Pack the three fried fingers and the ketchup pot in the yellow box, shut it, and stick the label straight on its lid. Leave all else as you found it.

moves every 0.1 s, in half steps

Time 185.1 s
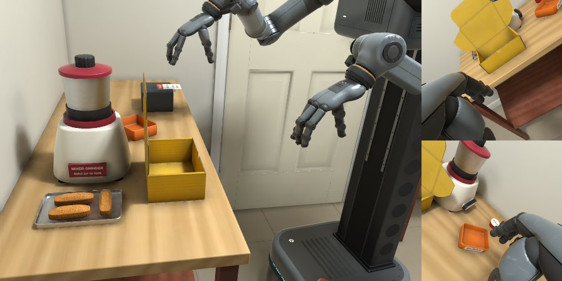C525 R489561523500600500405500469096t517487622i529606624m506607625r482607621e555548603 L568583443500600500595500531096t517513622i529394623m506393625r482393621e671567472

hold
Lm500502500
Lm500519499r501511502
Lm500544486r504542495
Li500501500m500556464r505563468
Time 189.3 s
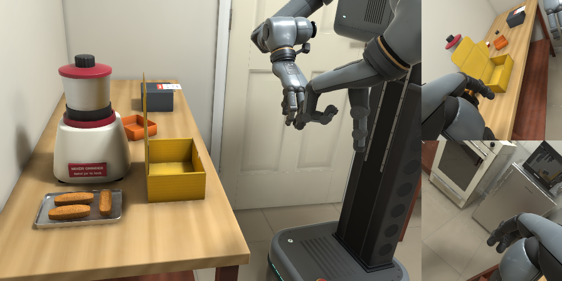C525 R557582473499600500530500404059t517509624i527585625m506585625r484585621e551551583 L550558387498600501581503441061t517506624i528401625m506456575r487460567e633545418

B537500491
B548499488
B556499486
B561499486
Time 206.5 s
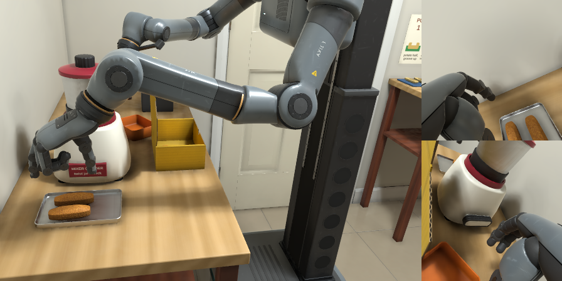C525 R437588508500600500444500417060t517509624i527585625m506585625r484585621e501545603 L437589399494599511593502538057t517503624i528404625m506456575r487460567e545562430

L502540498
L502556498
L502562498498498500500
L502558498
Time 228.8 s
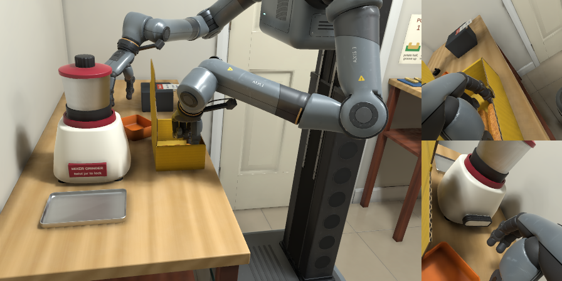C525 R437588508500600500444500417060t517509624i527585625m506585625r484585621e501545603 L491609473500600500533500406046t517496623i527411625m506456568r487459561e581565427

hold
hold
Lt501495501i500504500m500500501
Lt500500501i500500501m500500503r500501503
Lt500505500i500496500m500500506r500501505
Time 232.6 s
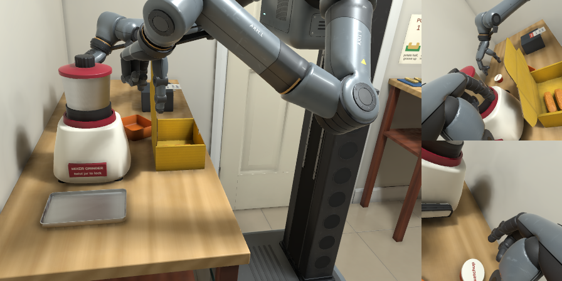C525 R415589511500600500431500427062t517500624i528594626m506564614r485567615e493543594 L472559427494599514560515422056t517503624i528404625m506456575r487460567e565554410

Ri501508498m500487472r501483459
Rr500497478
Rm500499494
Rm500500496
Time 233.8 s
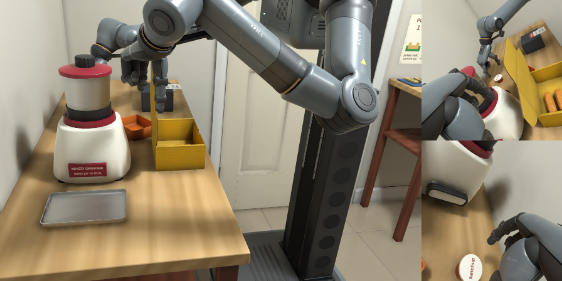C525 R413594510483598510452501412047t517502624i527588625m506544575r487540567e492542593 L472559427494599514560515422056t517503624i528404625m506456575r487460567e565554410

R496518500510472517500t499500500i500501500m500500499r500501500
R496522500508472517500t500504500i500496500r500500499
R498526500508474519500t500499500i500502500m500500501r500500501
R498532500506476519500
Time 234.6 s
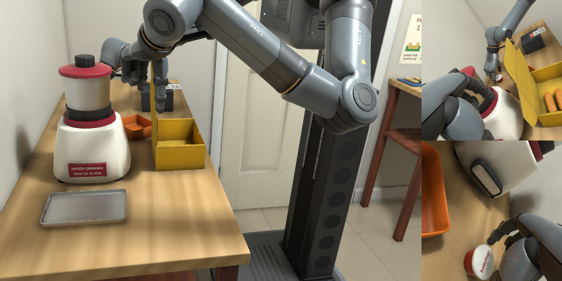C525 R411607510460591511481503402044t517505624i527588625m506544575r487540567e492543593 L471559427494599514560515422056t517503624i528404625m506456575r487460567e565554410

R502522500
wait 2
R500500500
hold
Rt500504500i500496500
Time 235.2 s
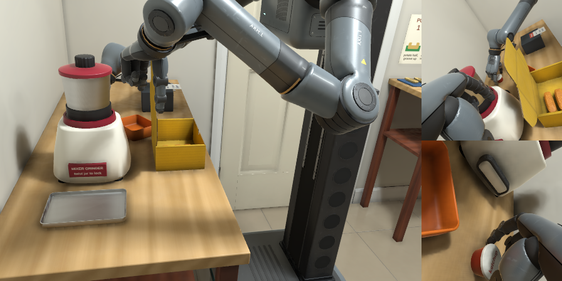C525 R411610510459591511481503402044t517505624i527588625m506544575r487540567e493544592 L472559427494599514560515422056t517503624i528404625m506456575r487460567e565554410

Rt500510500i499490500
Rt500510500i499490500
Rt500509500i499489500
Rt500508500i499488500
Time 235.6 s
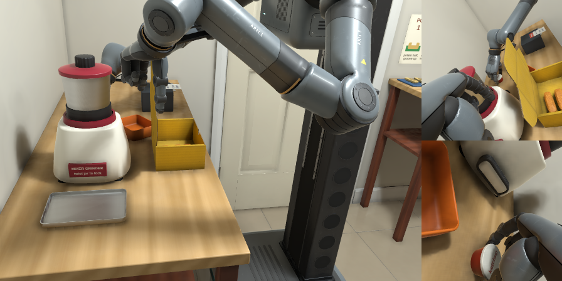C525 R411610510459591511481503402029t517515624i526577625m506544575r487540567e493544592 L472559427494599514560515422056t517503624i528404625m506456575r487460567e565554410

Rt500507500i499494500
Rt500497500i500497499
Rt501501499i500495498m500500499r500500499
Rt501505499i499491498m500500497r500500497
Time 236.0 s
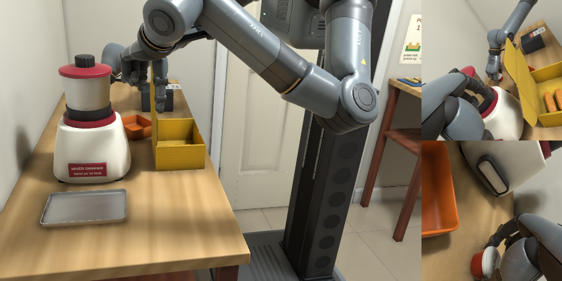C525 R411610510459591511481503402026t517515624i526571625m506544575r487540566e493544592 L471559427494599514560515422056t517503624i528404625m506456575r487460567e565554410

Rt501509499
R504488500t501512498i499490498m500500497r500500497
R510468501i499490498m500500497r500500497
R517450508t501511499i499489498m500500497r500500497
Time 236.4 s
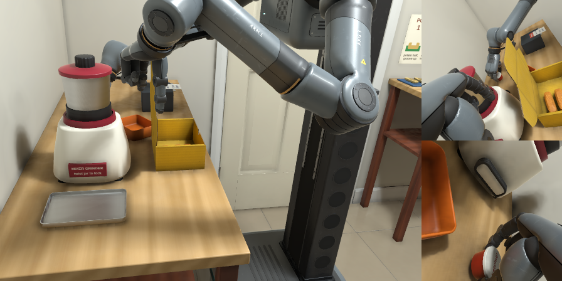C525 R412607510459591511481503402023t516518623i526570625m506544571r487540563e493543594 L471559427494599514560515422056t517503624i528404625m506456575r487460567e565554410

R522438519500504502500m500500497r500500497
R528436539500510500500m500500497r500500497
R535444564500518500500
R537454583502524500500m500500497r500501498
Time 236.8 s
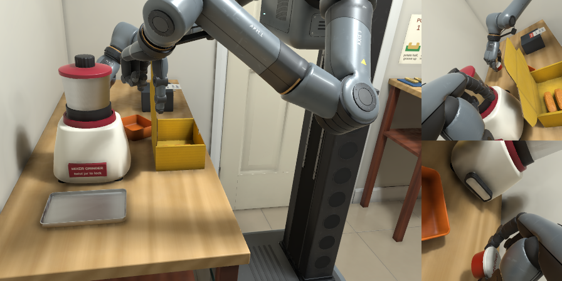C525 R418594519460590514474503403023t516518623i526570625m506544567r487540559e498540605 L471559427494599514560515422056t517503624i528404625m506456575r487460567e565554410

R538458591500526498500
R538458591500526498500m500500497r500501498
R536460591502528500500
R532466578502524500500
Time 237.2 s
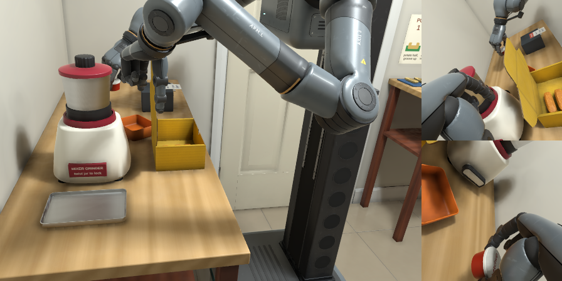C525 R426586536463591520458503409023t516518623i526570625m506544564r487541557e510535620 L471559428494599514560515422056t517503624i528404625m506456575r487460567e565554410

R524476559500518500500m500501499r500501499
R514484538500512498500
hold
hold
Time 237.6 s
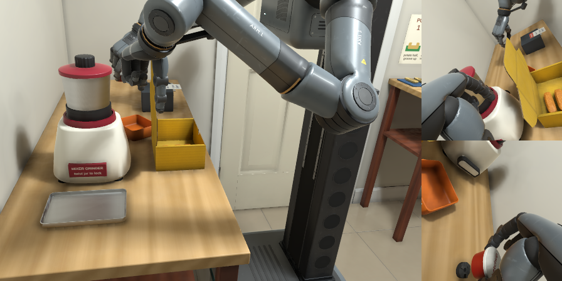C525 R430581547466591524448503415023t516518623i526570625m506545563r486542556e515531626 L472559428494599514560515422056t517503624i528404625m506456575r487460567e565554410

hold
R500500500
B496500502
B485500509
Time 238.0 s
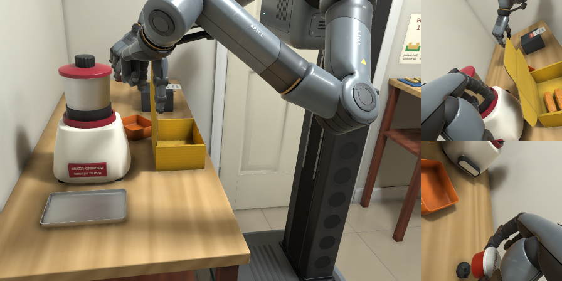C525 R430581547466591525448504415023t516518623i526570625m506545563r486542556e515531626 L472559427494599514560515422056t517503624i528404625m506456575r487460567e566554410

B471500518
B457499528
L514494500500498502500 B448498534
R508494499 B443498537
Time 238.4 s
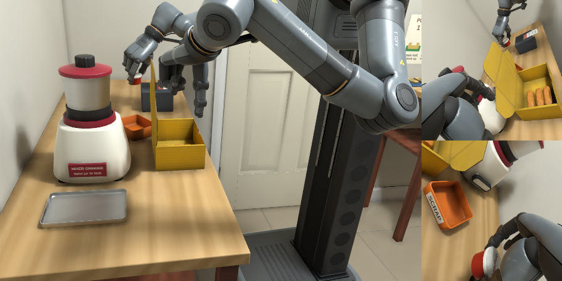C525 R445581541464591522454504411023t516518623i526570625m506545563r486542556e524531625 L495559424493599514566515427056t517503624i528404625m506456575r487460567e590554413

B444498533
B451499528
B462499522
B475499514
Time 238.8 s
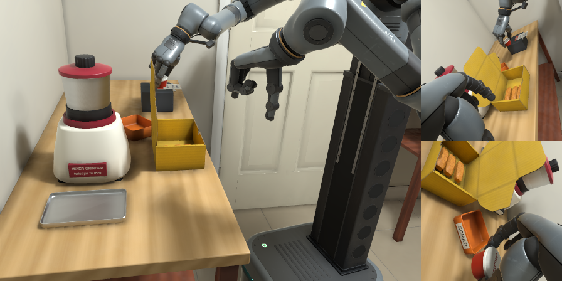C525 R465580534462591519462503408023t516518623i526570625m506545563r486542556e535531625 L526559423491599513573515433056t517503624i528404625m506456575r487460567e620554420

R494504499 L492504499
hold
hold
hold
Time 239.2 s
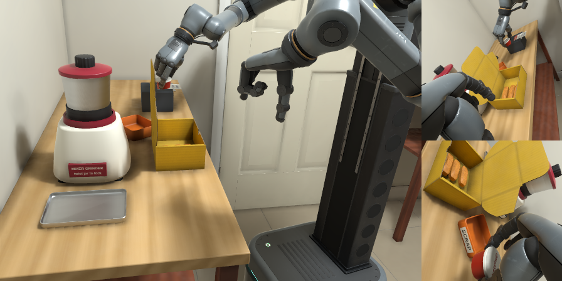C525 R466581533462591519463504407023t516518623i526570625m506545563r486542556e537531625 L527559422491599513573515434056t517503624i528404625m506456575r487460567e624554421

hold
hold
hold
hold
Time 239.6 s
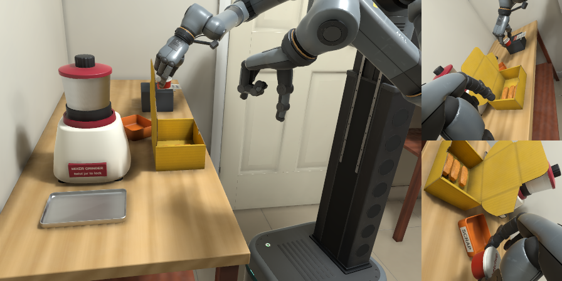C525 R467581534462591519463503407023t516518623i526570625m506545563r486542556e537531625 L528559423491599513573515434056t517503624i528404625m506456575r487460567e623554421

hold
hold
R516500486500506500500
R532502469500514500500
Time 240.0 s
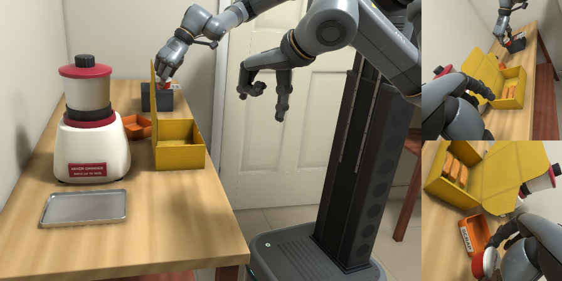C525 R468581533463591519461503408023t516518623i526570625m506545563r486542556e537532625 L528559423491599513573515434056t517503624i528404625m506456575r487460567e623554421

R543504452502524500500
R553504437502530498500
R556498432502532498500
R552494431502532500500
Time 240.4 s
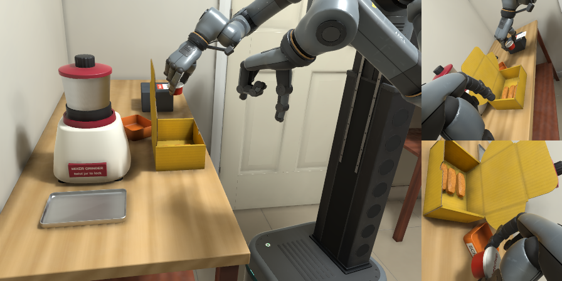C525 R478582521468591527443505418023t516518623i526570625m506545563r486542556e535545613 L528559423491599513573515434056t517503624i528404625m506456575r487460567e623554421

R542492430502534500500t503510498
R532494429500534500500
R522500428500534500500
R512508429500532502500
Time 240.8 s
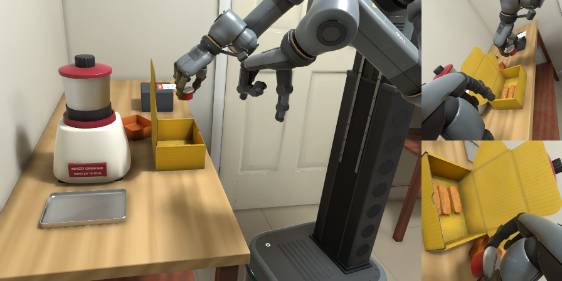C525 R486581506476591534424505435023t517518623i526570625m506545563r486542556e532554592 L528559423491599513573515434056t517503624i528404625m506456575r487460567e623554421

R504516428500532502500
R497522431500530502500
R496520447500522502500e493500431
R496514463500514502500
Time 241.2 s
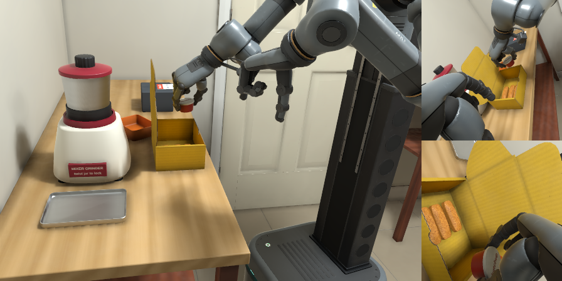C525 R487584493483591539413504451023t517518623i526570625m506545563r486542556e531556573 L528559423491599513573515434056t517503624i528404625m506456575r487460567e624554421

R498508484500508500500
hold
hold
hold
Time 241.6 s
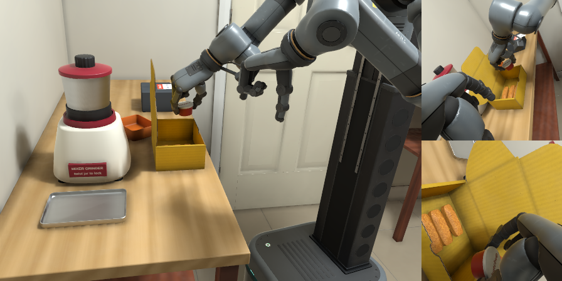C525 R486586490484590540410504456023t517518623i526570625m506545563r486542556e531556569 L528559423491599513573515434056t517503624i528404625m506456575r487460567e623554421

hold
hold
R488512499
R474528495t500510499
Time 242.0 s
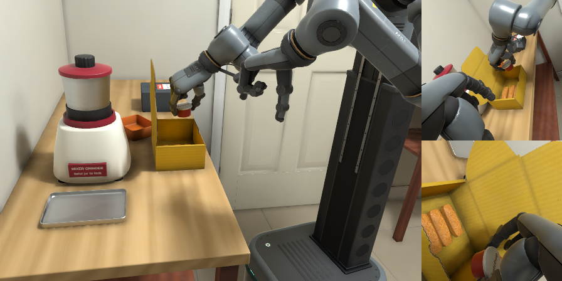C525 R484588489484590540410504456023t517518623i526570625m506545563r486542556e530556570 L528559423491599513573515434056t517503624i528404625m506456575r487460567e623554421

R467542492498502502500
R467550492
R478550496
R490548499500500500500
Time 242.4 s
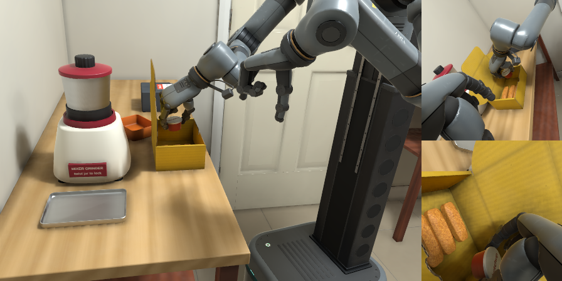C525 R479598488484591539410503457023t515517623i526570625m506545563r486542556e531556568 L528559423491599513573515434056t517503624i528404625m506456575r487460567e623554421

R498542500
R500536500
R500530500
R500526502t503510499
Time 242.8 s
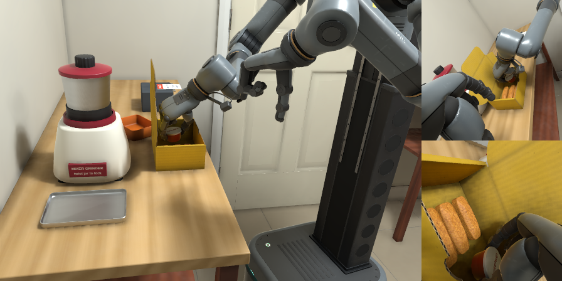C525 R478606488484591539410503457023t515517623i526570625m506545563r486542556e532557567 L528559423491599513573515434056t517503624i528404625m506456575r487460567e623554421

R500522500
R500518500
R502510500
hold
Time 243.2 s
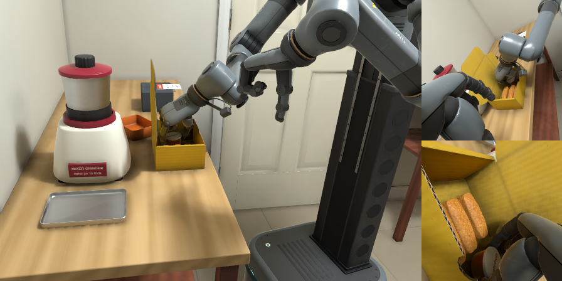C525 R479609488484591539410503457023t517517623i526570625m506545563r486542556e533558567 L528559423491599513573515434056t517503624i528404625m506456575r487460567e623554421

R500500500
hold
Rt501508499i499492498
Rt501503500i500497500
Rt500499500i500501500
Rt500499500i500501500
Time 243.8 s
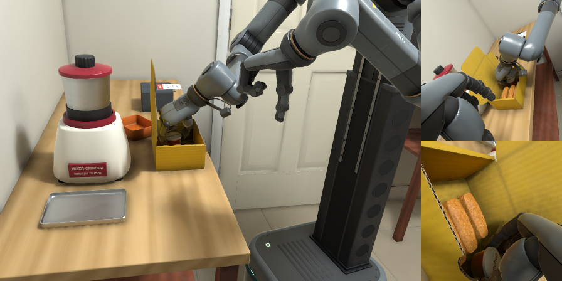C525 R478609488484591539410503457025t517516623i526571626m506545563r486542556e533558567 L528559423491599513573515434056t517503624i528404625m506456575r487460567e623554421

Rt500498500i500502500
Rt500498500i500502500
Rt500494500i501507500m500500502r500499502
Rt500491500i501511500m500499506r500499505
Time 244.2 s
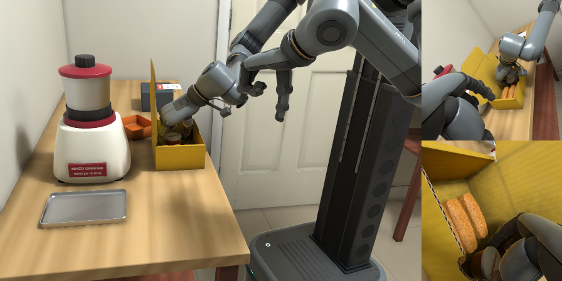C525 R478609488484591539410503457030t516513623i526574625m506545563r486542556e533558567 L528559423491599513573515434056t517503624i528404625m506456575r487460567e623554421

Rt500493500m500500506r500498508
Rt500498500m500500506
R500496500t500502500m500500506r500499505e494494501
R500478500r500500503
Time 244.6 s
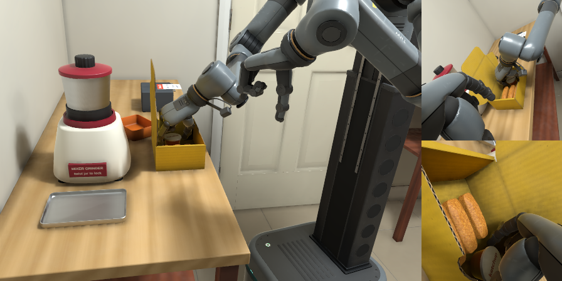C525 R478609488484591539410503457039t516508623i527583625m506544571r487540564e533557567 L528559423491599513573515434056t517503624i528404625m506456575r487460567e623554421

R500458500m500499503
R500442500
R504434502m500500501
R518432504
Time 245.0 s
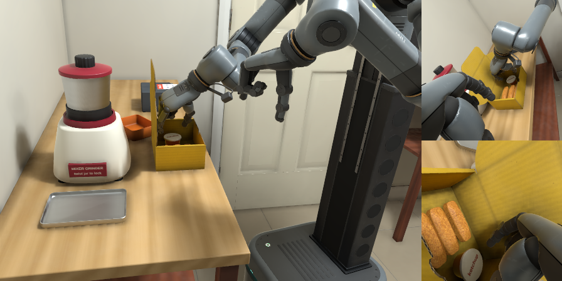C525 R479597488484591539410503457037t517509623i527583625m506544574r487540566e531556568 L528559423491599513573515434056t517503624i528404625m506456575r487460567e623554421

R534436506
R542444507496502504500
R542456505491504507500e506506517
R532464500485506512500
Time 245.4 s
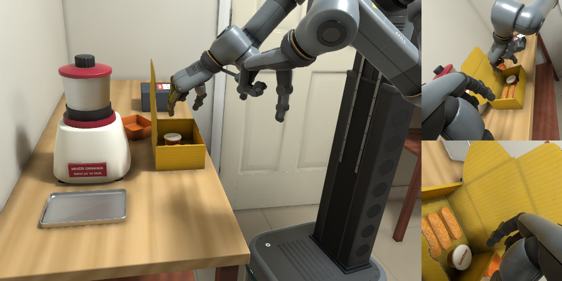C525 R487585489482592536409499458038t517509623i527583625m506544575r487540566e532557571 L528559423491599513573515434056t517503624i528404625m506456575r487460567e623554421

R521468494478508518500
R513470489474508521500
R509470487473506523500
R509472487473504525500
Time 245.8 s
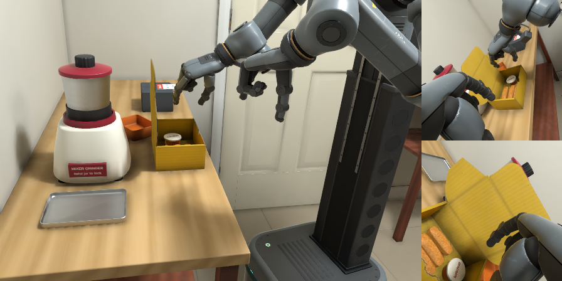C525 R490578486469593520409478465038t517510623i527583625m506544575r487540566e534559574 L528559423491599513573515434056t517503624i528404625m506456575r487460567e623554421

R507472489473504525500
R507474487475504525500
R507474487475504527500e501500510
R509474487475502527500
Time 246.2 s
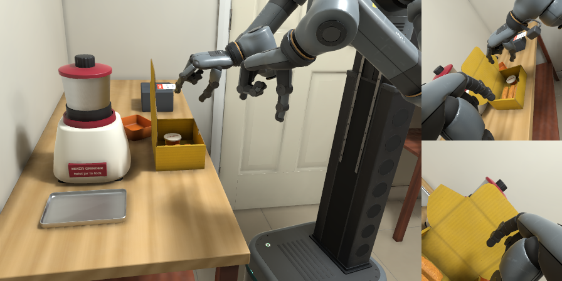C525 R491572483452588503415454474038t517510623i527583625m506544575r487540566e536560577 L528559423491599513573515434056t517503624i528404625m506456575r487460567e623554421

R509472487477500528500
R509474487479500528500
R507476487481500528500
R505480489485498523500
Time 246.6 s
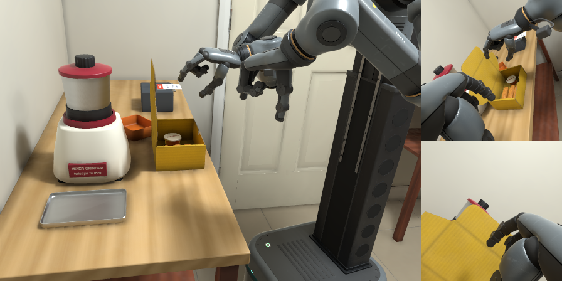C525 R492566480435575490427434483038t517510623i527583625m506544575r487540566e536560578 L528559423491599513573515434056t517503624i528404625m506456575r487460567e623554421

R505486492488498515500
R502494496493498507500
hold
hold
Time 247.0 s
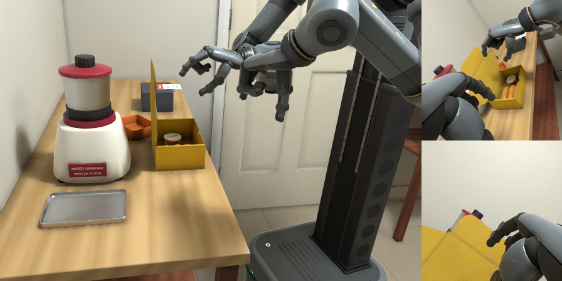C525 R493564478430569485432428486038t517510623i527583625m506544575r487540566e536560579 L528559423491599513573515434056t517503624i528404625m506456575r487460567e623554421

hold
hold
R498498502
R498498502500502500500
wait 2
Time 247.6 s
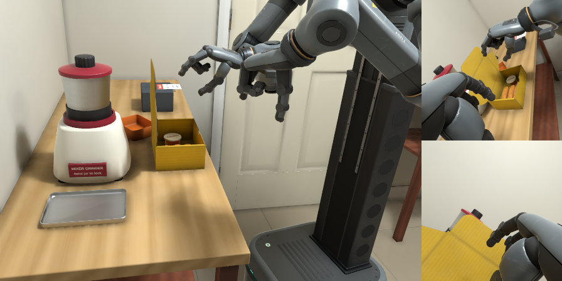C525 R492564479429569485432428487038t517510623i527583625m506544575r487540566e536560578 L528559423491599513573515434056t517503624i528404625m506456575r487460567e623554421

Rt501500500
Rt516506501i501509499m500500505r500500502
Rt543530494i503529493m500511531r500499516
Rt554554478i505543484m500554550r499525547
Rt538570461i505542479m500597528r494576546
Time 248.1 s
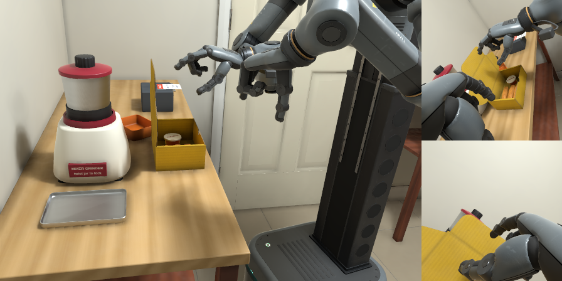C525 R492564479429569485432428487032t558534619i530610620m506555608r487540587e536560578 L528559423491599513573515434056t517503624i528404625m506456575r487460567e623554421

Rt502568456i503531479m500597495r492597518
Rm500559476r492581484
Rt484521487i501508492
Rt490507497i500503496m500505494
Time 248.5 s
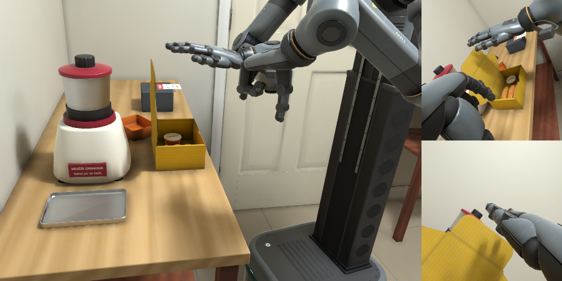C525 R492564478429569485432428487030t565599576i533640600m506650605r479638604e536560578 L528559423491599513573515434056t517503624i528404625m506456575r487460567e623554421

R496502500t495503498r500503496
R478506496t499501499i500501499e488492499
R457508491t499501499r500500499e480486496
R439512487t499501500r500499500
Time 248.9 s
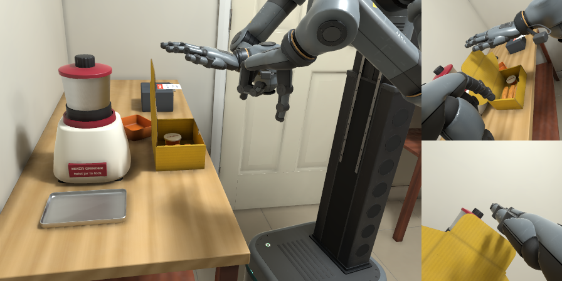C525 R488565477429569485432428487028t560603574i533643596m506652602r478642600e534558578 L528559423491599513573515434056t517503624i528404625m506456575r487460567e623554421

R429516486502500500500r500499500
R431518486t499500500r500503496
R441518487t501500500
R468524495t499500500
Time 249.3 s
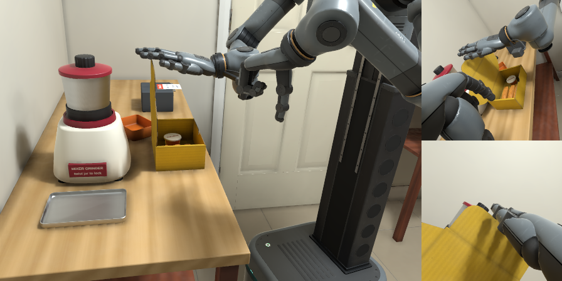C525 R473569474429569486432428486028t558603574i533643597m506652602r479640602e530556575 L528559423491599513573515434056t517503624i528404625m506456575r487460567e624554421

R498526500
R522524504t499500500r500504495e505504507
R537524508
R543526511r500500499
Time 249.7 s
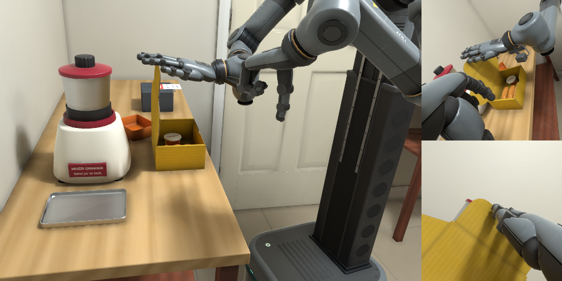C525 R475572475428568486433427486028t557603574i533643597m506652602r478645596e532557576 L528559423491599513573515434056t517503624i528404625m506456575r487460567e624554421

R543530509r500497503
R541536509r500496503
R539538508r500496503
R533538508r500501497
